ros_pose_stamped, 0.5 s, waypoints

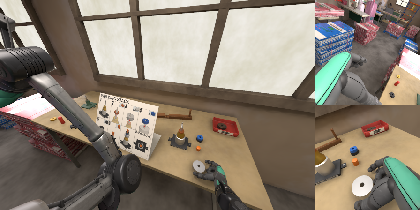R 419 -153 27, 55 55 -63, 70 -71 -1, 54, tips 15 -1 125, 15 94 125, 6 43 74, -10 41 66, -22 40 59. L 345 476 425, 60 52 -60, 66 -76 0, 96, tips 15 12 123, 21 -106 124, 4 -106 125, -13 -107 122, -28 -104 102. Base. Camera 125 14 567, 83 14 -54, 15 -99 -1
right_pose: {position: {x: 0.4191, y: -0.1533, z: 0.0271}, orientation: {x: -0.836, y: -0.343, z: -0.394, w: 0.166}}
right_gripper: {position: 0.0544}
right_thumb: {thumb_x: 0.0151, thumb_y: -0.0005, thumb_z: 0.1245}
right_index: {index_x: 0.0150, index_y: 0.0942, index_z: 0.1255}
right_middle: {middle_x: 0.0064, middle_y: 0.0434, middle_z: 0.0744}
right_ring: {ring_x: -0.0100, ring_y: 0.0406, ring_z: 0.0659}
right_little: {little_x: -0.0217, little_y: 0.0395, little_z: 0.0592}
left_pose: {position: {x: 0.3449, y: 0.4756, z: 0.4249}, orientation: {x: -0.838, y: -0.313, z: -0.419, w: 0.156}}
left_gripper: {position: 0.0960}
left_thumb: {thumb_x: 0.0150, thumb_y: 0.0120, thumb_z: 0.1231}
left_index: {index_x: 0.0211, index_y: -0.1057, index_z: 0.1242}
left_middle: {middle_x: 0.0040, middle_y: -0.1062, middle_z: 0.1253}
left_ring: {ring_x: -0.0126, ring_y: -0.1069, ring_z: 0.1215}
left_little: {little_x: -0.0281, little_y: -0.1044, little_z: 0.1022}
base: {forward: 0.0000, left: 0.0000, turn_left: 0.000}

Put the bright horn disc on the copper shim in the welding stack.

right_pose: {position: {x: 0.4250, y: -0.1481, z: 0.0195}, orientation: {x: -0.837, y: -0.343, z: -0.394, w: 0.166}}
right_gripper: {position: 0.0542}
right_thumb: {thumb_x: 0.0152, thumb_y: -0.0006, thumb_z: 0.1246}
right_index: {index_x: 0.0150, index_y: 0.0944, index_z: 0.1255}
right_middle: {middle_x: 0.0064, middle_y: 0.0435, middle_z: 0.0745}
right_ring: {ring_x: -0.0101, ring_y: 0.0409, ring_z: 0.0659}
right_little: {little_x: -0.0212, little_y: 0.0395, little_z: 0.0593}
left_pose: {position: {x: 0.3450, y: 0.4756, z: 0.4248}, orientation: {x: -0.838, y: -0.313, z: -0.419, w: 0.156}}
base: {forward: -0.0001, left: 0.0001, turn_left: 0.000}
